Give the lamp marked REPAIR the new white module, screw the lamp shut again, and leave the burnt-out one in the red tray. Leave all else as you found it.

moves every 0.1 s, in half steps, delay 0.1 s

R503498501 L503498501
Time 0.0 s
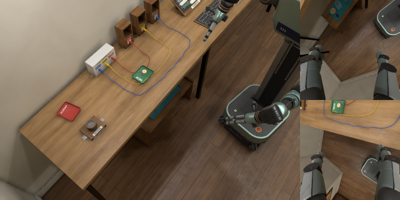C559 R566768521460590484532530590126t500425646i512574647m488574647e601696607 L600808402469590531595530506126t500575645i512426647m488426647e676785430

R503494501 L503494501
R504482502e499484498 L503484501e499484498
R504468502e496474501 L503468501e500468500
R504456502e499456498 L503454501e499456498
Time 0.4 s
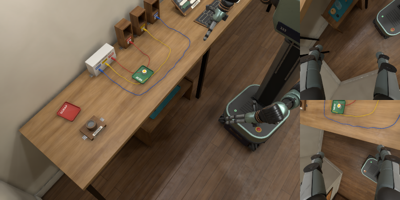C559 R566764521460590484532530590126t500425646i512574647m488574647e601693607 L600805402470590531595530506126t500575645i512426647m488426647e676782430

R504446502e508440495 L504446499e498454497
R503448501e507442496 L504448499e498454497
R504452499e502450496 L504454499e499456498
R503456501e499454498 L503458501e499456498
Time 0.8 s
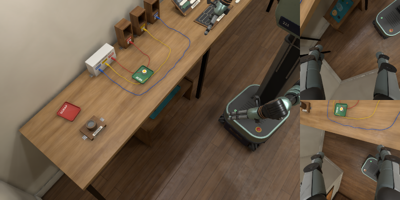C559 R566754521460590484532530590126t500425646i512574647m488574647e602682607 L600794402470590531595530506126t500575645i512426647m488426647e676772429

R501456502e501454497 L502456499e499456498
R502458503e501456497 L503458501e499458498
R504456502e501456497 L503456501e499456498
R506458501e499456498 L503458501e499458498
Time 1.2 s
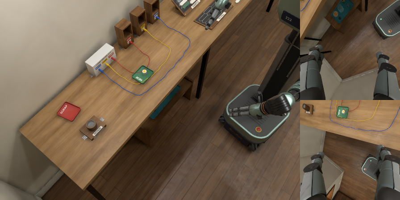C559 R566745521460590484532530590126t500425646i512574647m488574647e602673607 L600786402470590531595530506126t500575645i512426647m488426647e676764429

R503458501e498458497 L503458501e499456498
R503464501e492464498 L503464501e502460499
R503476501e488478500 L503476501e503466501
hold
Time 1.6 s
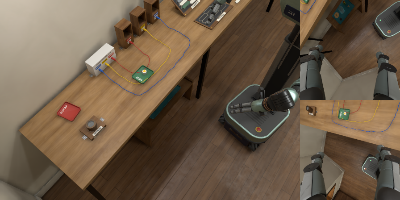C559 R566738521460590484532531590126t500425646i512574647m488574647e601666607 L600778402470590531595530506126t500575645i512426647m488426647e676755430

hold
R504498502
hold
L504496499
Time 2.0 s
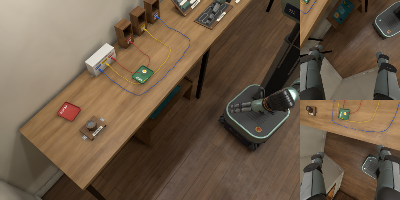C559 R566738521460590484532530590126t500425646i512574647m488574647e600667607 L600778402470590531595530506126t500575645i512426647m488426647e676755430

hold
B502502499
B506504496
B510507494
B513509492
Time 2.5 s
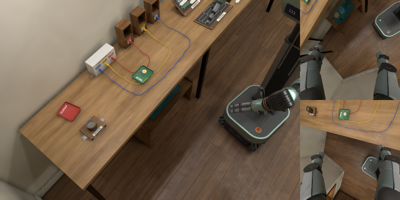C559 R566738520460590484533531589126t500425646i512574647m488574647e601666605 L599778401470590531595530505126t500575645i512426647m488426647e675755427

B517511490
B521514488
B525516486
B527518484
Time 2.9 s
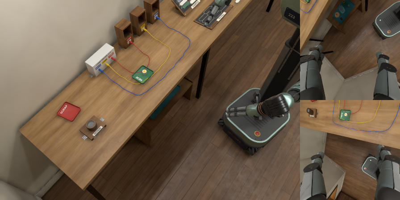C559 R563738515459590486536530588126t500425646i512574647m488574647e601666599 L592778394471590532595530502126t500575645i512426647m488426647e669755418

B531520481
B534523479
B538525477
B539526477
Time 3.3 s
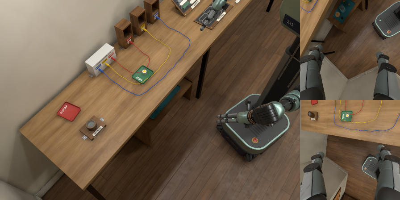C559 R558738507458590488541531586126t500425646i512574647m488574647e601666588 L579778385473590534595530496126t500575645i512426647m488426647e658755404

B543528475
B546530473
B549531471
B551533469
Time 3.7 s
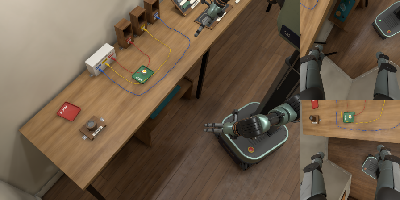C559 R549738495457590492549530582126t500425646i512574647m488574647e600666574 L559778371476590536595530488126t500575645i512426647m488426647e642755386

B554535468
B555536467
B557536466
B558537465
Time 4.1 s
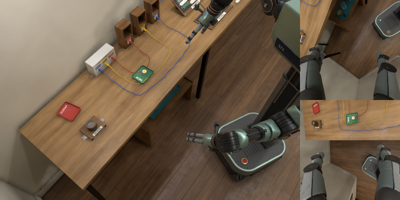C559 R540738484457590496556530577126t500425646i512574647m488574647e597666557 L539778360479590538593530479126t500575645i512426647m488426647e620755366

B560538465
B562540463
B562540463
B563540463
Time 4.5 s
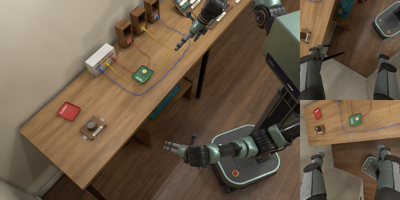C559 R526738470457590501565530570126t500425646i512574647m488574647e592666539 L510778348484590540590530468126t500575645i512426647m488426647e594755346

B564540463
B566541461
B565541461
B564541462
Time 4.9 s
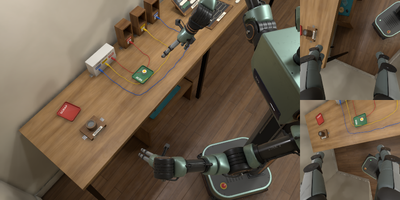C559 R513738461457590505571530563126t500425646i512574647m488574647e584666520 L485778341488590542586530459126t500575645i512426647m488426647e565755328

B565542462
B563541463
B563540462
B563540462
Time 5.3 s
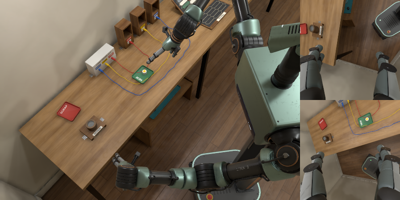C559 R497737452458590510578530555126t500425646i512574647m488574647e575667502 L456778335493590543581530450126t500575645i512426647m488426647e533755314

B561539464
B560538465
B558537466
B556536467
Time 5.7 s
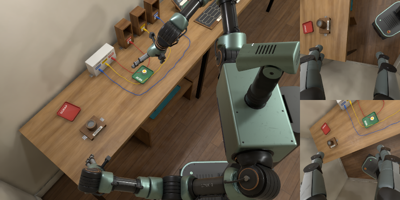C559 R481738444459590515584530546126t500425646i512574647m488574647e564666487 L427779333498590543575530442126t500575645i512426647m488426647e503755304

B556536467
B552534468
B549532470
B548531471
